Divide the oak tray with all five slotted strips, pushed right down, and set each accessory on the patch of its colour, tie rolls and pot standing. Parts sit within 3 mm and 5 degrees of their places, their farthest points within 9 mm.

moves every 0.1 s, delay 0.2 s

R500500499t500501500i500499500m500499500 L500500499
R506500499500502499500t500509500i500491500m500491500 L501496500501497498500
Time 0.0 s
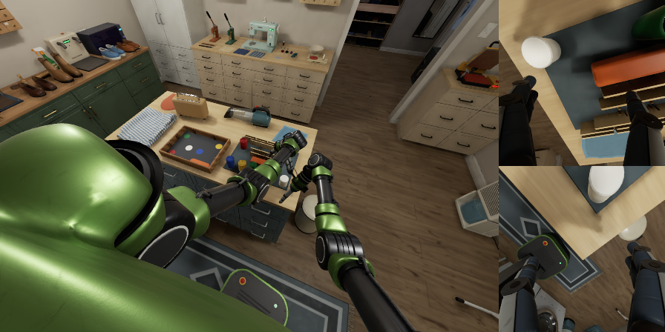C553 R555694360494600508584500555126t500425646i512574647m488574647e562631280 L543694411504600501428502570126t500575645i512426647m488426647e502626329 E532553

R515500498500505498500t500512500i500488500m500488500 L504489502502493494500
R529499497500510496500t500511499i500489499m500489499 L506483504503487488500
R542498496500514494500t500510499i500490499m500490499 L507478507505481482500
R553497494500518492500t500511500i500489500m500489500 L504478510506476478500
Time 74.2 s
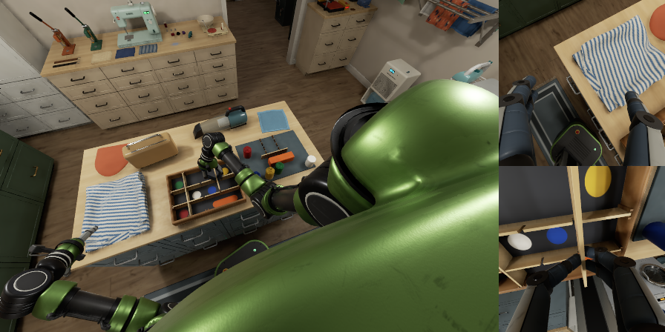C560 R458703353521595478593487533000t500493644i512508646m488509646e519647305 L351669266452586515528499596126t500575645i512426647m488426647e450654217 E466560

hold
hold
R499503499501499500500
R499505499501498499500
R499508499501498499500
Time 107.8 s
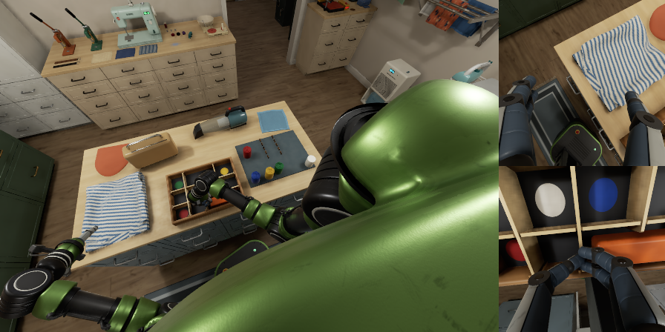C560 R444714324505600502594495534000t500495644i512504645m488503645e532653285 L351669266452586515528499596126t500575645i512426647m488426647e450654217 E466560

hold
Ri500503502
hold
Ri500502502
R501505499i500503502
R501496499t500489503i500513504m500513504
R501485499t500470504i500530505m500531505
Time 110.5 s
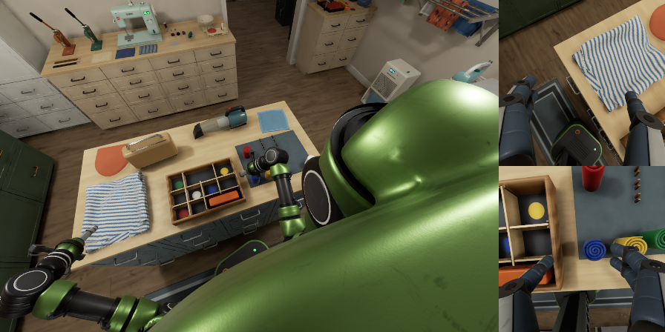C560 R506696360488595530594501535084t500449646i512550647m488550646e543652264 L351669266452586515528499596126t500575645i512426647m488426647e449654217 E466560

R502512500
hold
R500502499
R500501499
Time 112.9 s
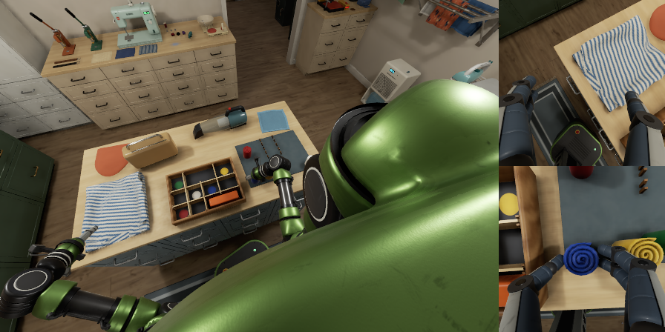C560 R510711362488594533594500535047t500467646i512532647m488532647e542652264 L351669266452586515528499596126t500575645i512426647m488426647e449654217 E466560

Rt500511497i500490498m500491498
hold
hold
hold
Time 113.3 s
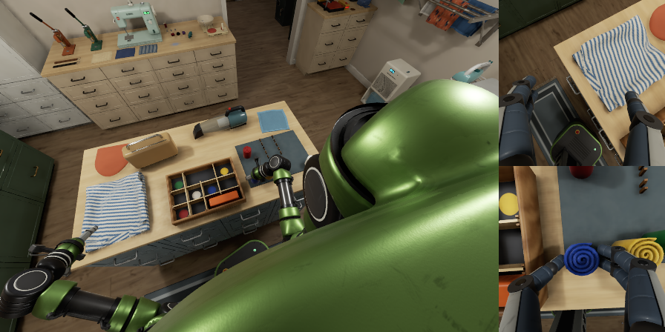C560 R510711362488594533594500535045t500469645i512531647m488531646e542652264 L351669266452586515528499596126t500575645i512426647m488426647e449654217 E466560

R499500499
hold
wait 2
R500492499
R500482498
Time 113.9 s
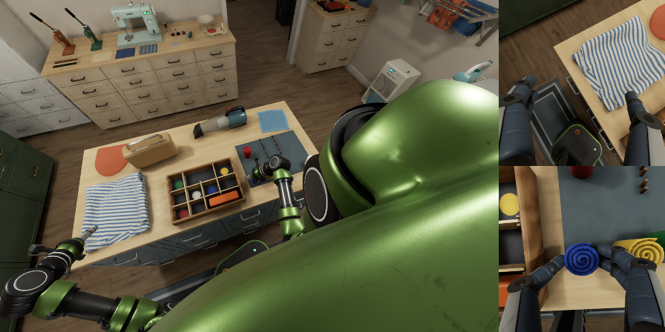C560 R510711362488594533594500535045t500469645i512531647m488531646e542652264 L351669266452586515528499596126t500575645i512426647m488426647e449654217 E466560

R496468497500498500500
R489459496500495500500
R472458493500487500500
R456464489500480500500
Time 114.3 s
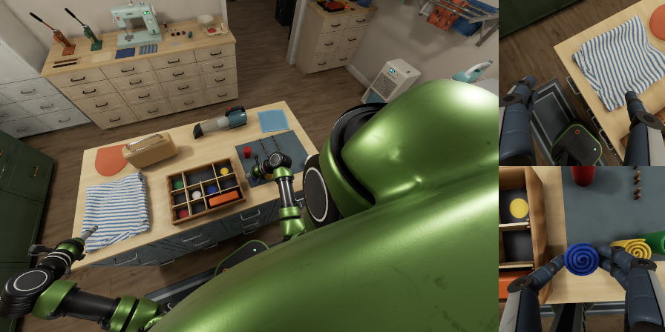C560 R509703361487594533593500536045t500469645i512531647m488531646e542652263 L351669266452586515528499596126t500575645i512426647m488426647e449654217 E466560

R443475486500474500500
R437486484500471500500
R434493484500469500500
R433498484499469500500
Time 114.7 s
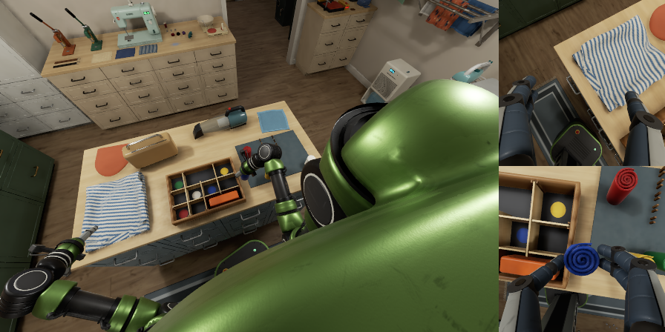C560 R493691358480594529581499558045t500469645i512531647m488531646e543653269 L351669266451586515528499596126t500575645i512426647m488426647e449654217 E466560

R433501484499469500500
R433504484499469500500
R436508484500470501500
R442511485500473501500
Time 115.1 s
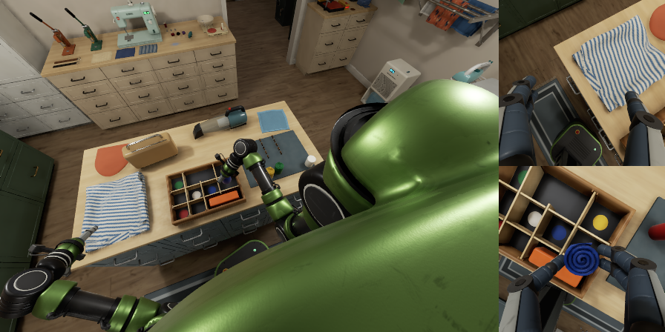C560 R469690352472594519553499585045t500469645i512531647m488531646e539654281 L351669266451586515528499596126t500575645i512426647m488426647e450654217 E466560

R459517489500481501500
R476519493500489500500
R491515496
hold
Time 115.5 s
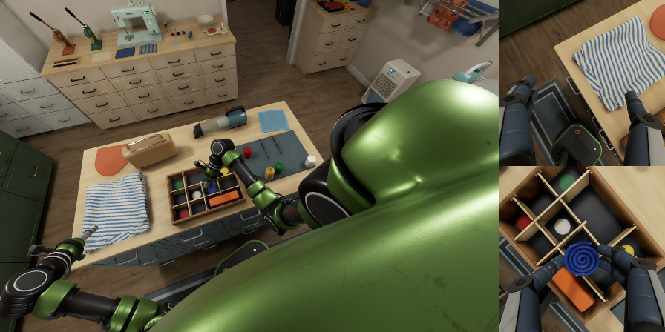C560 R450695347467594510526499597045t500469645i512531647m488531646e530652292 L351669266452586515528499596126t500575645i512426647m488426647e450654216 E466560

R500502499500500501500
hold
hold
R500503500
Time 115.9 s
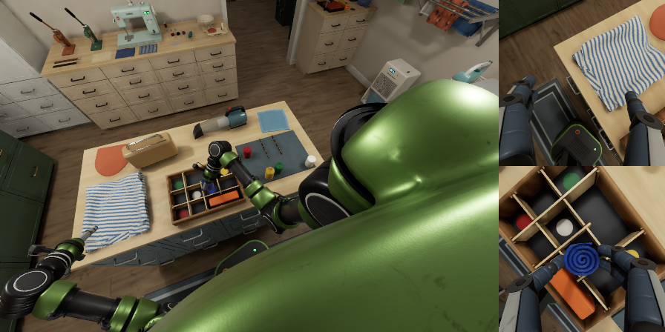C560 R448697347467594509524499597045t500469645i512531647m488531646e528652294 L351668266452586515528499596126t500575645i512426647m488426647e450654217 E466560

R501506500
R501510499
R501514499
R501519499
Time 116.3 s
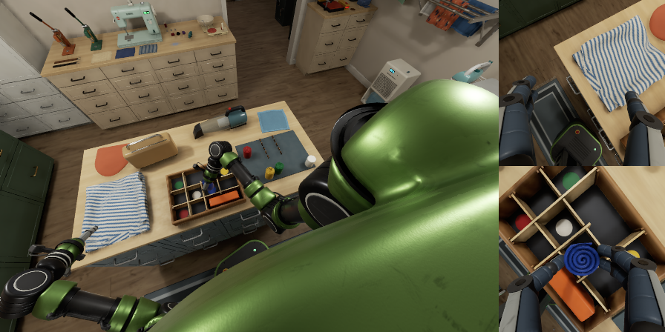C560 R448699347467594509524499597045t500469645i512531647m488531646e528652294 L351669266452586515528499596126t500575645i512426647m488426647e450654217 E466560

R501523499
R500523499
R500520499
R500516499
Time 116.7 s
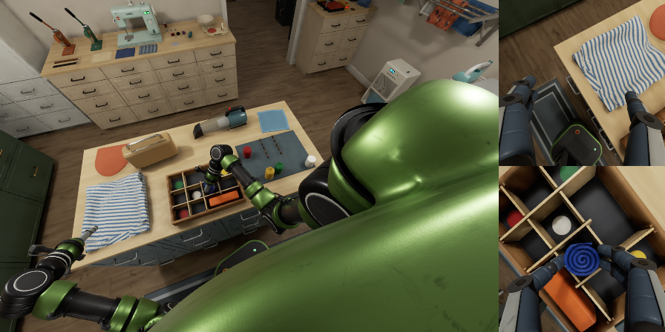C560 R449705347467594509524499597045t500469645i512531647m488531646e528652294 L351669266452586515528499596126t500575645i512426647m488426647e450654217 E466560

R500512499
R500508499
R500505499
R500503499
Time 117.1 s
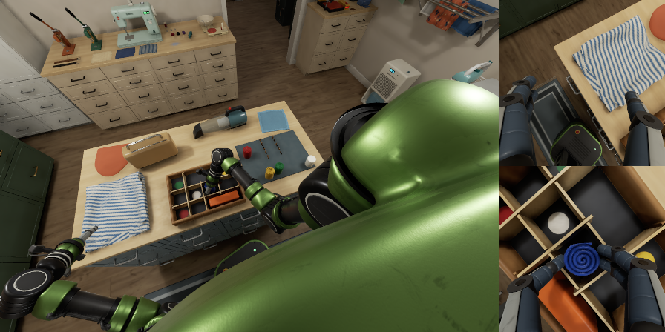C560 R449711347467594509524499597045t500469645i512531647m488531646e528652294 L351669266452586515528499596126t500575645i512426647m488426647e450654217 E466560

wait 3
Rt500508499i500492499m500493499
R500500499t500503500i500497500m500498500
Rt500499500i500501500m500501500
R500498499t500498500i500502500m500502500
R500492499t500497500i500503500m500503500
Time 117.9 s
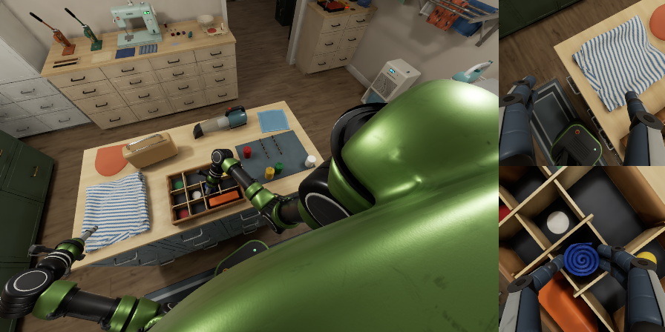C560 R449712347467594509524499597046t500468645i512531647m488531646e528652294 L351669266452586515528499596126t500575645i512426647m488426647e450654217 E466560

R500483500t500496500i500504500m500504500
R504472504500502500500t500489500i500512500m500512500
R510464511500506500500t500484500i500516500m500516500
R522464524500513501500
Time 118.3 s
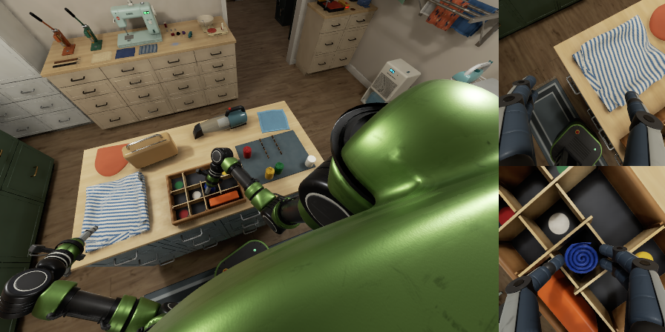C560 R448709347467594509524499597052t500465645i512534647m488534647e528652294 L351669266452586515528499596126t500575645i512426647m488426647e450654217 E466560

R533470536500519502500
R540480544501523502500
R543488548501524502500
R544494549502525502500
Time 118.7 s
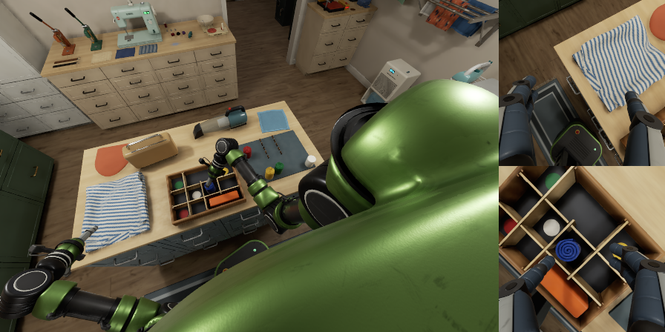C560 R455696355467593513537500593082t500450645i512549647m488549647e530652294 L351669266452586515528499596126t500575645i512426647m488426647e450654217 E466560

R544498550502526501500
R544500549502526501500
R544501550502526501500
R544503549502526501500
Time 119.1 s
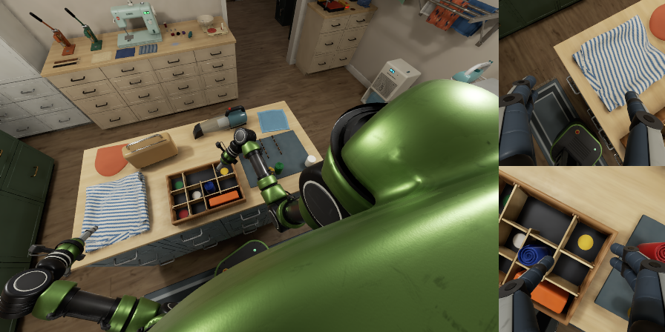C560 R471693373470592524564500577084t500449645i512550647m488550647e534652295 L351669266452586515528499596126t500575645i512426647m488426647e450654216 E466560

R543505549503526501500
R541509547503525501500
R537512542503522501500
R526518528502515500500
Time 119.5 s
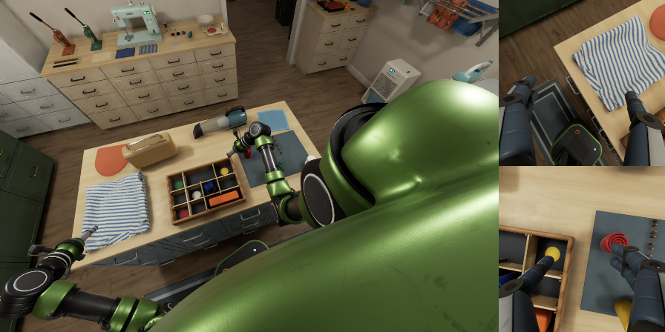C560 R487694392478591534585500553084t500449645i512550647m488550647e535652299 L351669266452586515528499596126t500575645i512426647m488426647e450654217 E466560

R513521514501508500500
R504516504
hold
hold
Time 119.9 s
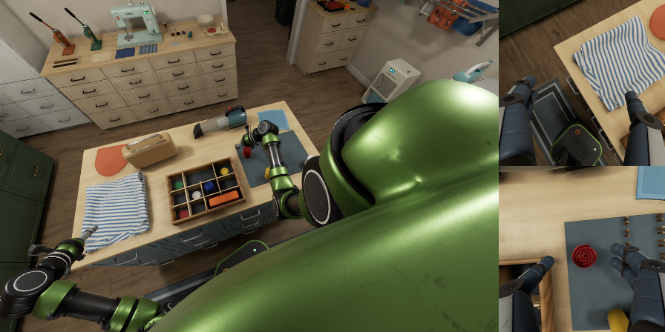C560 R497699404485591540594501534084t500449645i512550647m488550647e536651302 L351668266451586515528499596126t500575645i512426647m488426647e450654216 E466560

hold
hold
R500504499t500505500i500497500m500496500
R500508498i500496500m500495500
R500512498t500505500m500495500
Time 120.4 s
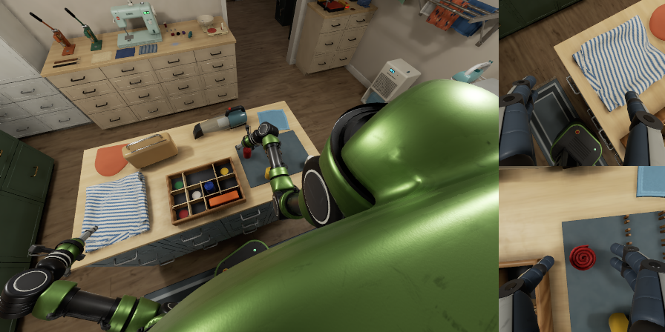C560 R497701405486591540594500533084t500449645i512550647m488550647e537651303 L351668266452586515528499596126t500575645i512426647m488426647e450654216 E466560

R500514498t500505500i500496500m500495500
R500515498t500505500i500496500m500495500
R501514498t500505500i500496500m500495500
R500513498t500505500i500495500m500495500
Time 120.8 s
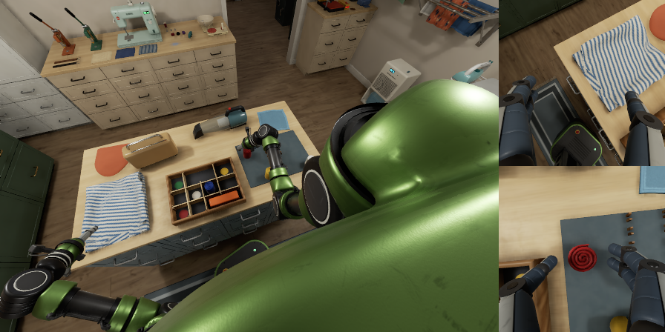C560 R497705404486591540594500533073t500455645i512546647m488545646e537651302 L351669266452586515528499596126t500575645i512426647m488426647e450654216 E466560

R500511498t500505500i500495500m500495500
R500508498t500505500i500495500m500495500
R500505499t500505500i500495500m500495500
R500503499t500505500i500495500m500495500
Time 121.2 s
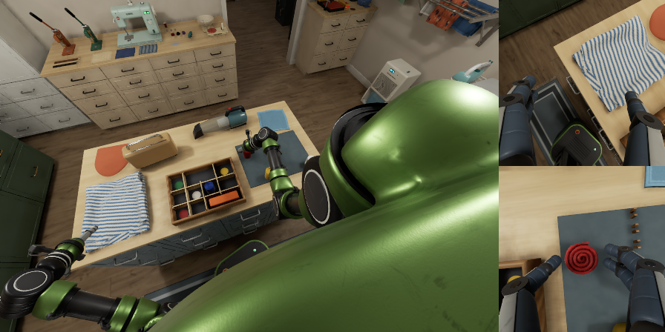C560 R498710404486591540594500533062t500461645i512541647m488539646e536651303 L351668266452586515528499596126t500575645i512426647m488426647e450654216 E466560

Rt500505500i500495500m500495500
Rt500505500i500495500m500495500
Rt500505500i500495500m500495500
Rt500499500i500494500m500501500
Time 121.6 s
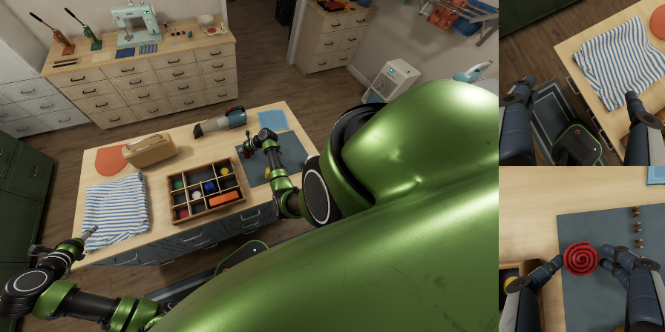C560 R498711404486591540594500533050t500467645i512535647m488533647e536651303 L351668266452586515528499596126t500575645i512426647m488426647e450654216 E466560

Rt500501500i500499500m500499500
Rt500505499i500497499m500496499
Rt500511498i500494499m500493499
Rt500513497i500491498m500491498
R499499499
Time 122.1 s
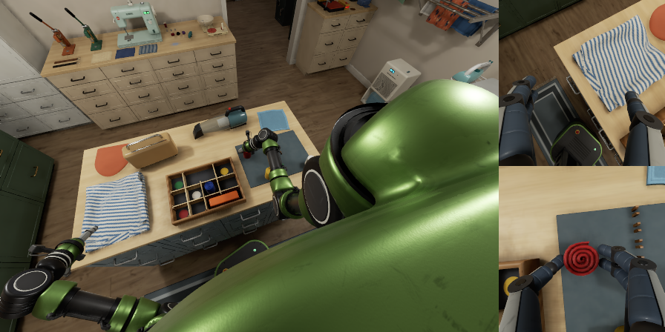C560 R498711404486591540594500533046t500468646i512531647m488532647e536651303 L351668266452586515528499596126t500575645i512426647m488426647e450654216 E466560

R499492499i500490498m500490498
R499482498
R498468496
R494457492500498500500
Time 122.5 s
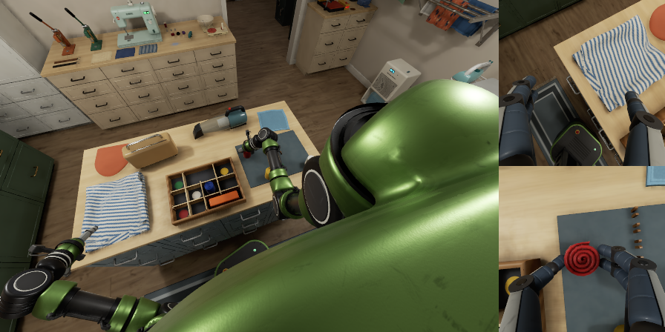C560 R497710404486591540594500533045t500470645i512531647m488532647e536651303 L351668266452586515528499596126t500575645i512426647m488426647e450654216 E466560

R484452481500495500500
R473455470500491500500
R463465459500488499500
R458475453500486500500
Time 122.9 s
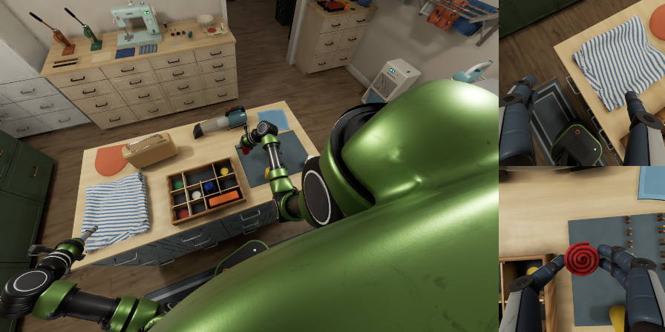C560 R494694400484590539593500537045t500470645i512531647m488532647e536651300 L351668266451586515528499596126t500575645i512426647m488426647e450654216 E466560

R455485449500484500500
R454492448500484500500
R453497447500484500500
R453499448500484500500
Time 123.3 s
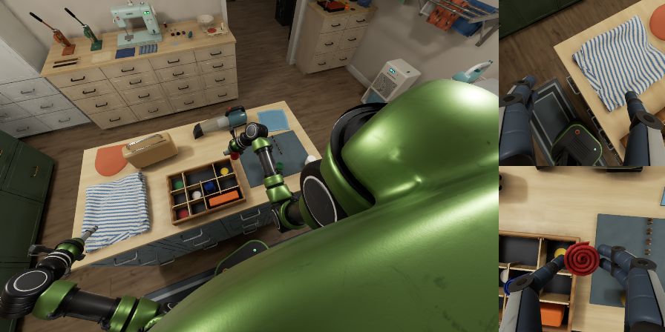C560 R479686384478590536585500553045t500470645i512531647m488532647e536653293 L351669266452586515528499596126t500575645i512426647m488426647e450654217 E466560

R453500448499484501500
R454500448499484501500
R454501448499484501500
R453501448500484500500
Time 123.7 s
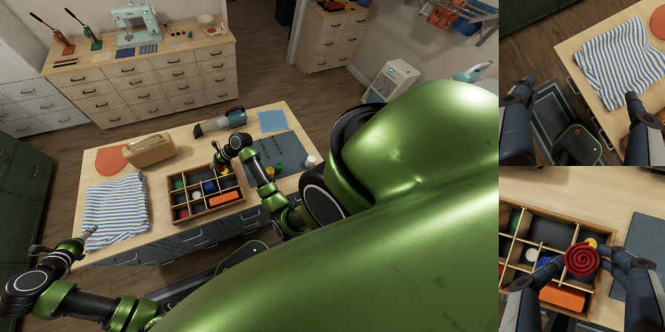C560 R462685365472591531573499568045t500470645i512531647m488532647e535653288 L351669266452586515528499596126t500575645i512426647m488426647e450654217 E466560

R453501448500483500500
R453500448500483500500
R454501448499484500500
R454502448499484501500
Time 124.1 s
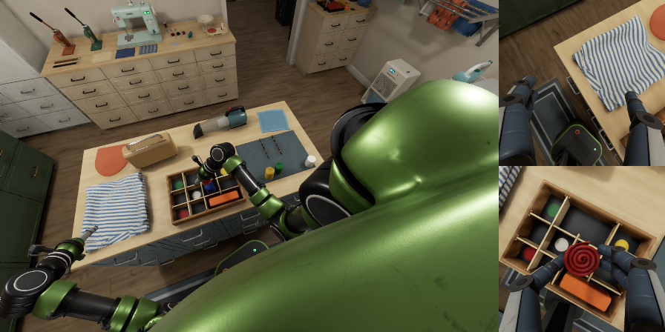C560 R445685346466591525558499582045t500470645i512531647m488532647e534653286 L351669266452586515528499596126t500575645i512426647m488426647e450654217 E466560

R454506448499484501500
R454509449500484501500
R457516453500486500500
R463523459500487500500
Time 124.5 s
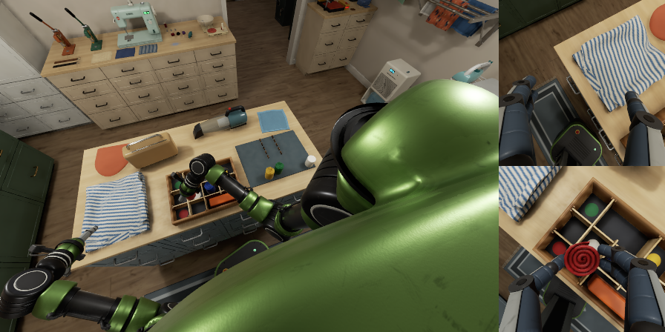C560 R428686327462591517540499592045t500470645i512531647m488532647e529653287 L351669266452586515528499596126t500575645i512426647m488426647e450654217 E466560

R475527472
R488527485499495501500
R497518495
R500509499
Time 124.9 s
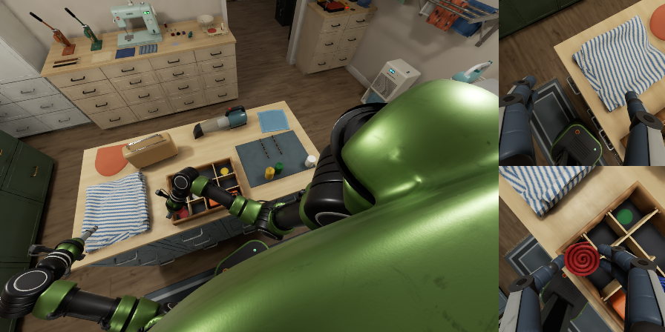C560 R416694314460591512527499596045t500470645i512531647m488532647e522651288 L351669266452586515528499596126t500575645i512426647m488426647e450654217 E466560

R501502500500500500500
hold
hold
hold
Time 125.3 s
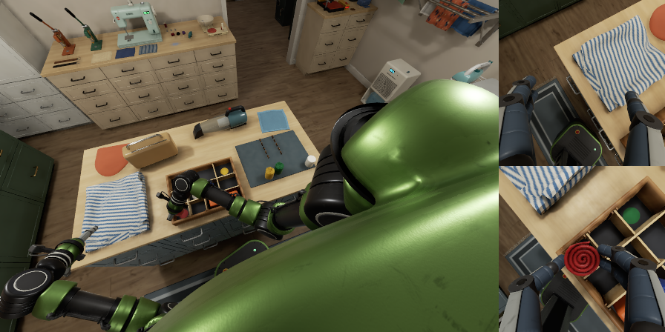C560 R415698313460591511526500597045t500470645i512531647m488532647e521651288 L351669266452586515528499596126t500575645i512426647m488426647e450654217 E466560

R501503499
R501506498500500499500
R501511498
R501514499
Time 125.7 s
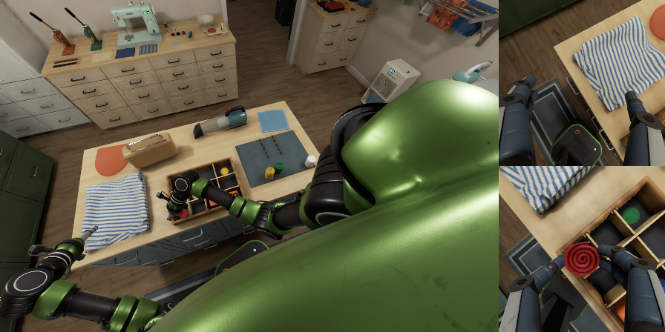C560 R415698313460591511526500597045t500470645i512531647m488532647e521651288 L351669266452586515528499596126t500575645i512426647m488426647e450654217 E466560

R501519499
R501522499
R501522499
R500520499
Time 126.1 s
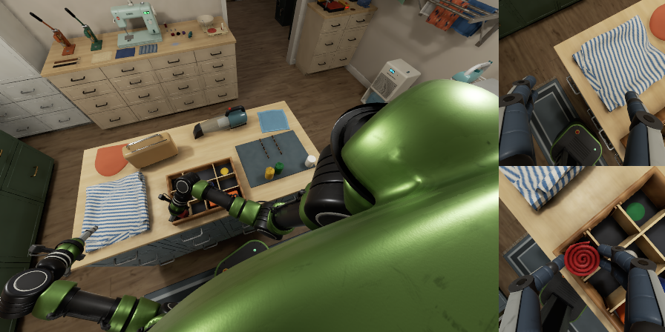C560 R416703313461591511526499597045t500470645i512531647m488532647e521651288 L351669266452586515528499596126t500575645i512426647m488426647e450654217 E466560

R500516499
R500512499
R501508500
R501506500
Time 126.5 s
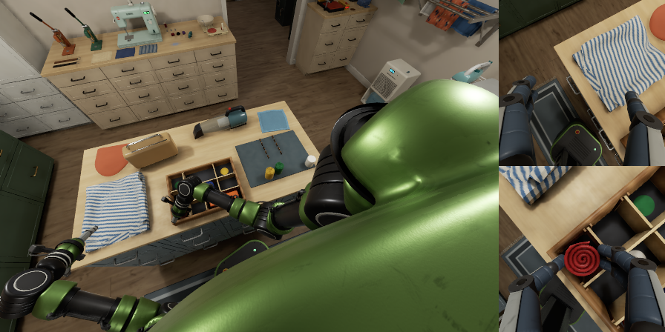C560 R416710313461591511526500597045t500470645i512531647m488532647e521651288 L351669266452586515528499596126t500575645i512426647m488426647e450654217 E466560

hold
hold
R500501499
hold
hold
